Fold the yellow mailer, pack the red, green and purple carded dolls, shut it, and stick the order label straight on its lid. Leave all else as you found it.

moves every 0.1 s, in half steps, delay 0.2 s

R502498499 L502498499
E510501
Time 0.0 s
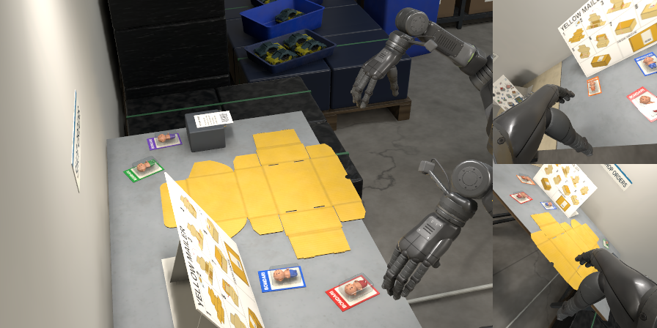C535 R583716635500600500412500452096t515488623i521606624m504606625r487607622l472604602e666711652 L571718467500600500588500548096t515512623i521394624m504394625r487393622l472396602e644692422

E534505
E567510
E599515
E621519
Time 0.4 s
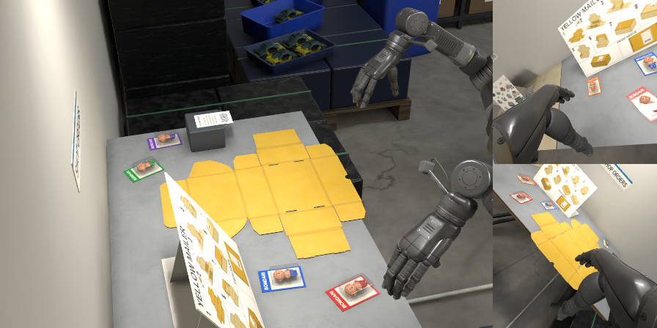C535 R583716635500600500412500452096t515488623i521606624m504606625r487607622l472604602e666711652 L571718467500600500588500548096t515512623i521394624m504394625r487393622l472396602e644691422

E628520
E618518
E593514
E557509
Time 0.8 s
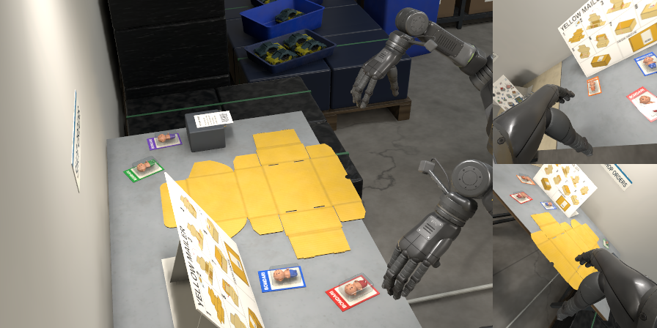C535 R583716635500600500412500452096t515488623i521606624m504606625r487607622l472604602e666711652 L571718467500600500588500548096t515512623i521394624m504394625r487393622l472396602e644691422

hold
hold
hold
hold
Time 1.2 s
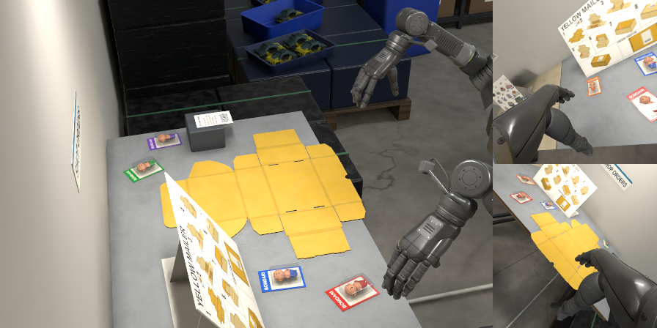C535 R583716635500600500412500452096t515488623i521606624m504606625r487607622l472604602e666711652 L571718467500600500588500548096t515512623i521394624m504394625r487393622l472396602e644691422

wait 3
B501496498
B502489495
B503480491
B503472487
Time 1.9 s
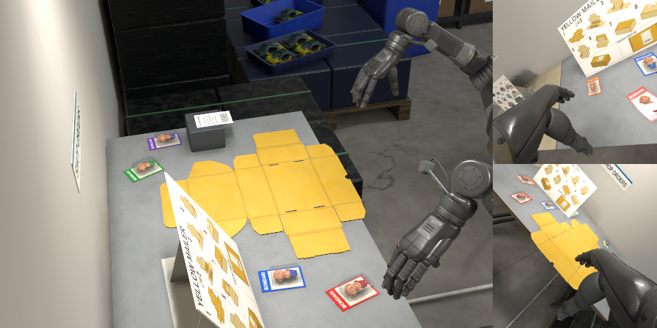C535 R583716636500600500412500452096t515488623i521606624m504606625r487607622l472604602e666711652 L571718468500600500588500548096t515512623i521394624m504394625r487393622l472396602e644691423

B504465484
B505459481
R500498500 B506453478
B507448475
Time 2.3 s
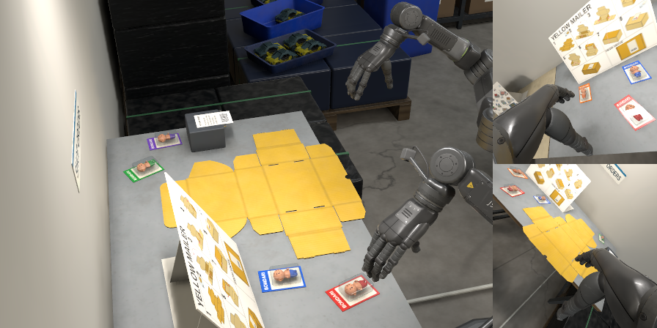C535 R580716649500600500411500455096t515488623i521606624m504606625r487607622l472604602e663711663 L562718481500600500589500545096t515512623i521394624m504394625r487393622l472396602e633691434

B507444474
B507442473
B507441472
B507439472
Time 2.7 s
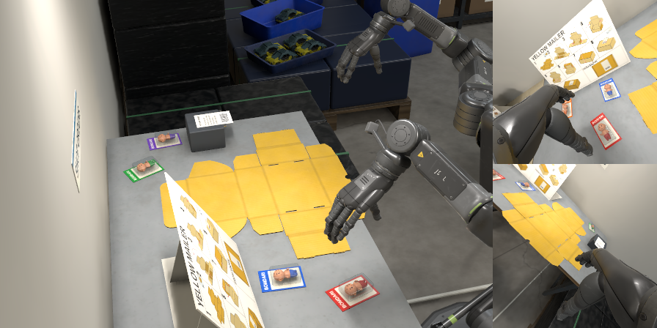C535 R576716675500600500408500462096t515488623i521606624m504606625r487607622l472604602e660711682 L545718509500600500592500538096t515512623i521394624m504394625r487393622l472396602e614691457

B507440472
B507442473
B507445474
B506449476
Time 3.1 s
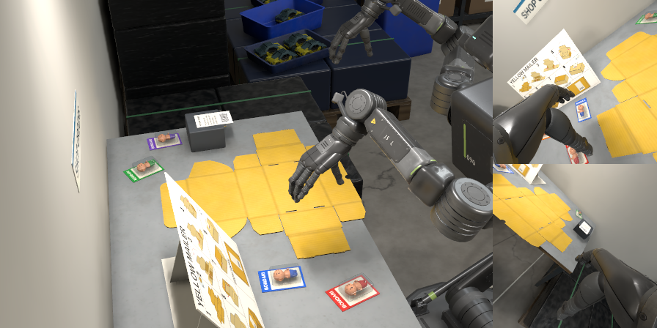C535 R573716706500600500405500470096t515488623i521606624m504606625r487607622l472604602e658711706 L529718544500600500595500530096t515512623i521394624m504394625r487393622l472396602e593691485

B505454478
L503498496 B505459481
B505465484
B504473487
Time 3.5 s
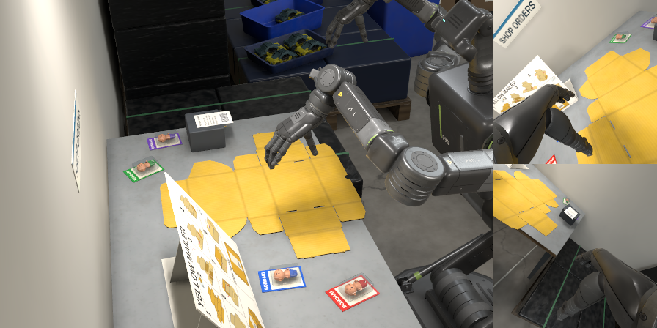C535 R574716733500600500403500477096t515488623i521606624m504606625r487607622l472604602e659711727 L518719575500600500597500523096t515512623i521394624m504394625r487393622l472396602e577692511

B503481491
B502489495
hold
hold
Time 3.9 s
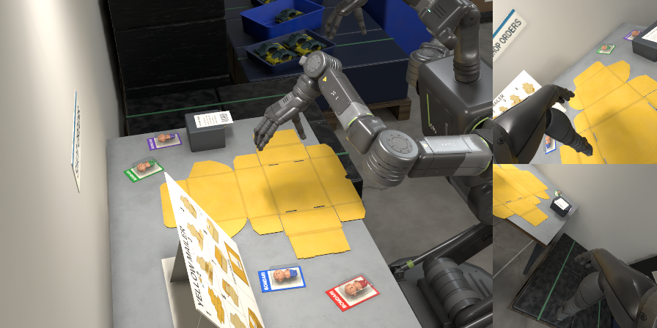C535 R575716748500600500402500481096t515488623i521606624m504606625r487607622l472604602e659711738 L512719592500600500598500519096t515512623i521394624m504394625r487393622l472396602e569692526

hold
hold
hold
hold
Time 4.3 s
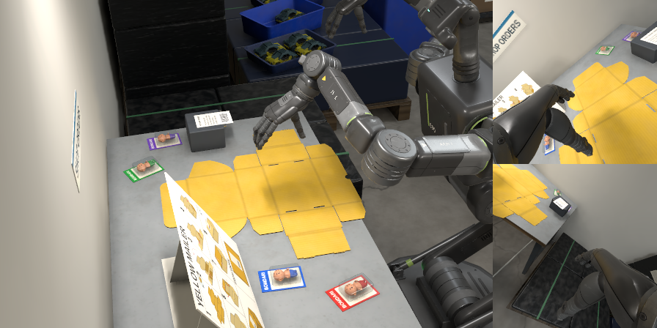C535 R575716748500600500402500481096t515488623i521606624m504606625r487607622l472604602e659711739 L512718592500600500598500519096t515512623i521394624m504394625r487393622l472396602e568692527

hold
hold
hold
Li499500500m500510500r500504501
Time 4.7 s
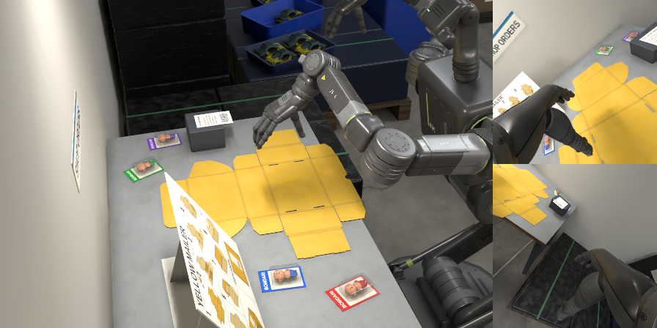C535 R575716749500600500402500481096t515488623i521606624m504606625r487607622l472604602e659711739 L512718593500600500598500519096t515512623i521394624m504394625r487393622l472396602e568691527

Li497500500m500534493r500524499l501512505
Li495500500m501555471r501558481l504543504
Li495500500m502549457r502560455l507563481
Lm502527461r503539449l506551456
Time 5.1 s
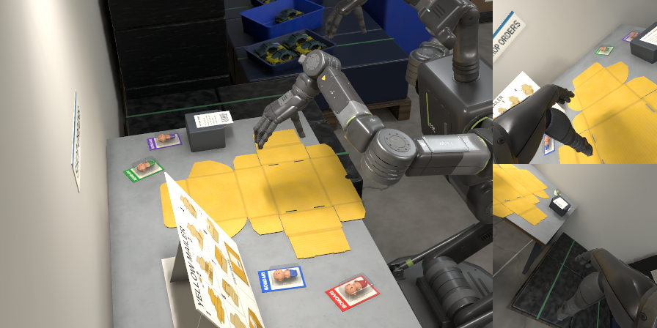C535 R575716749500600500402500481096t515488623i521606624m504606625r487607622l472604602e659711739 L512718593500600500598500519096t515512623i520394624m504407625r488401623l472398604e568692527

Ll503523457
Lm500502493r501501488l500502475
Lm500501495r500501497l500499494
Lr500499496l500499496
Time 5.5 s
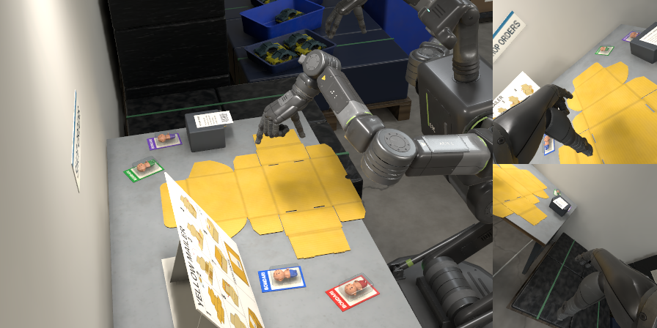C535 R575716749500600500402500481096t515488623i521606624m504606625r487607622l472604602e659711739 L512718593500600500598500519072t515512623i515395624m506456580r490461572l479463569e568692527

hold
Lr500499498l501500498
Ri499500500m500496500
Ri497500500m500476497r500484501l500495502
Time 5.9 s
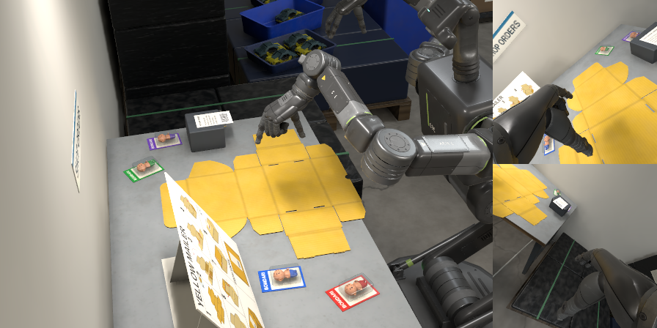C535 R575716749500600500402500481096t515488623i521606624m504606625r487607622l472604602e659711739 L512718593500600500598500519072t515512623i515395624m506457575r490460566l478461560e568692527

Ri496500500m501449480r500456492l502471507
Ri495500500m502445456r502438465l506442491
Rm502465456r503452448l507441463
Rm501487473r502478457l505466455
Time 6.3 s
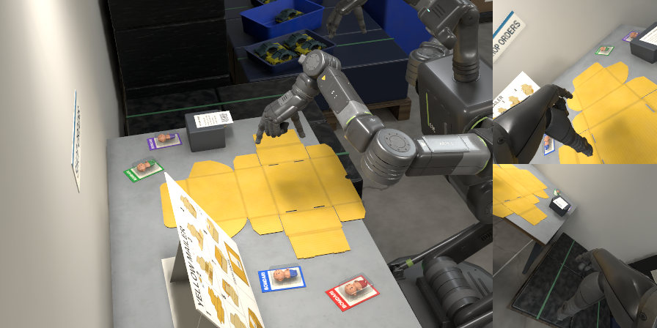C535 R575716749500600500402500481090t515488623i518606624m504580621r487588622l472595606e659711739 L512718593500600500598500519072t515512623i515395624m506457575r490460566l479461560e568692527

Rl501493468
Rm500499495l500501489
Rr500500498
Rr500500498l501500498
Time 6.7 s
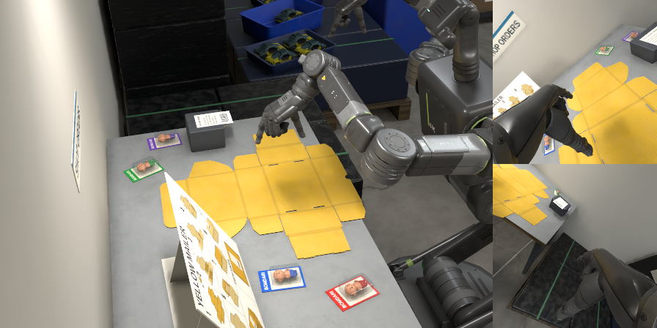C535 R575716749500600500402500481072t515488623i515605624m506544579r490540570l478539565e659711739 L512718593500600500598500519072t515512623i515395624m506457575r490460566l479461560e568692527

Rr500500498l500501497
Rr500500498l500500498
Rl500500498
hold
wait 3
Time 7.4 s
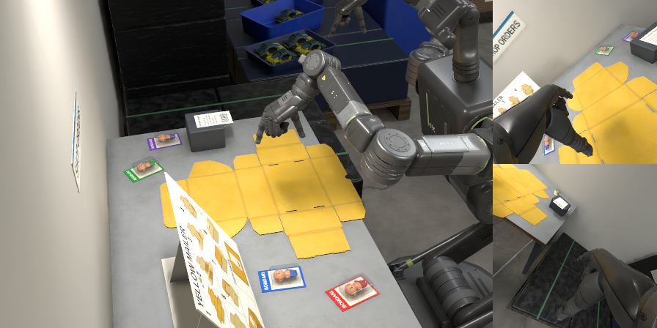C535 R575716749500600500402500481072t515488623i515605624m506544575r490540567l479539560e659711739 L512718593500600500598500519072t515512623i515395624m506457575r490460566l479461560e568692527

hold
R497500494500498500500t500503501i500498501 L500500498500502500500t500497501i500502501
R472508464500486500500 L499508488500514500500
R444516431498472502500i500495502 L497516475502528502500i500505502
R426520410498464502500t500504501r500501499 L494520467502534502500t500496501
R425522408498464502500t500517503i500484503m500500497r500501498l500500498 L492522467502534502500t500483503i500516503m500500497r500500498l500499498
R426524410498464502500t500504500i500497500m501500500r500501500l501500500 L493520471502536502500t500496500i500503500m500500499r499500500l500499500
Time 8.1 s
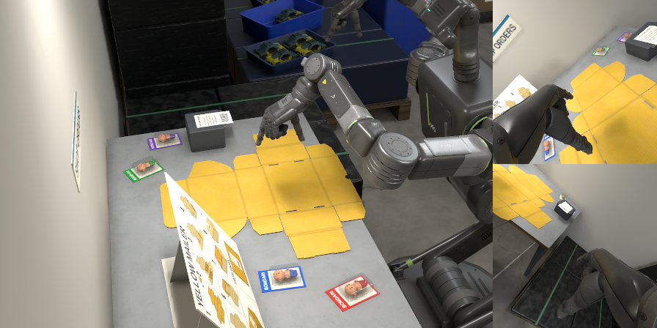C535 R569718743500600499404500472068t515490624i515603625m506544574r490540567l479539560e655711741 L512720591500600500600501510068t515510624i515397625m506457575r490460566l479461560e569694523

R428522413498464502500t500508501i500493501m500500499r500500499l501500500 L495520471502536502500t500492501i500507501m500500499r500500499l500500499
R428520413498464502500t500519501i501481501m500500498r500500498l500500498 L495518471502536502500t500481501i501519501m500500498r500499498l500500498
R428522413498464502500t500500499i500499499m500500501r500500501l500500501 L495520471502534502500t500500499i500501499m500500501r500500501l500500501
R426522412498464504500t500496498r500500501 L496520469502534502500t500504498r500500501l500500501
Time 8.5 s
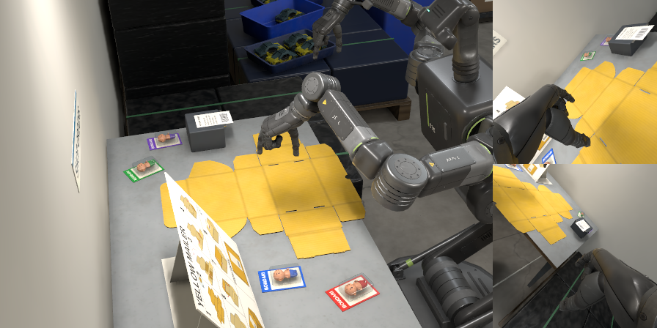C535 R554723724499600498415498448055t515499625i515594626m507544574r490540566l479539559e641710746 L510725585498600501599502484055t515501625i515406626m506457573r490460566l479461559e573700514

R428522413498464504500t500491498i499510498m500500502 L496520469502534502500t500509498i500490498
R428520413498464502500t500499499i500501498 L496520469502536502500t500501499i500499498e520522472
R428522411498464502500t500510500i500489500m500500499r500500499l500500499 L495520471502536502500t500490500i500511500m500500499r500500499l500500499
R428520411498466504500t501526499i502474499m500500497r500500497l500500497 L494518469502536502500t501474499i501526499m500500497r500500497l501500497
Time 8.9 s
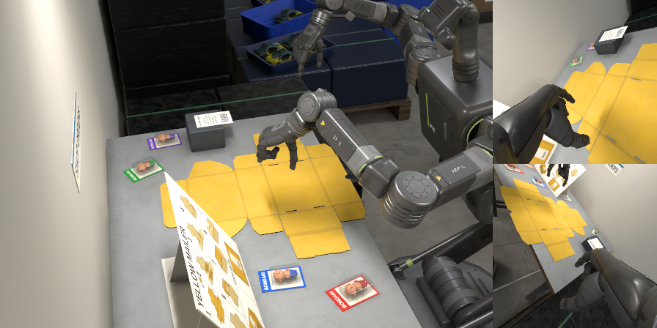C535 R538728706499600496431496428051t515502625i515592626m506544574r490540566l479539560e622709749 L509729579497600502592504461051t515498625i515408626m506457574r490460566l479461559e577707508

R430520413498466504500t500500498i500497493m500500501r500500501l501500500 L496518469502536502500t500500498i500503493m500500501r500500501l501500500
R430520413500464502500t499497492i499505492m500500501r500500501l500500501 L496520469502534502500t500503492i500495492r500500501l500500501
R430522413498464502500i499511492e387504456 L497520471502534502500i499489492m500500502l500500502
R428522411498464502500t499498493i499501492e388504446 L495522471502536502500t499502493i499499492
